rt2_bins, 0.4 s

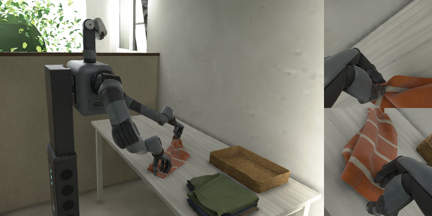R 354 -224 825, -10 2 -99, 94 32 -9, 42, tips 17 17 124, 26 76 125, 6 76 125, -15 76 121. L 699 93 853, 0 0 -100, -99 -12 0, 0, tips 15 -35 123, 24 -48 124, 6 -52 127, -13 -47 121. Base. Camera -339 -1333 1548, 51 82 -27, 85 -52 4

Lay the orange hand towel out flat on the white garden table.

0 128 128 126 128 128 128 145 128 128 128 128 128 128 128 128 128 128 128 128 128 128 128 128 128 128 255 128 128 128 128 128 128 128 128 128 128 128 128 128 128 128
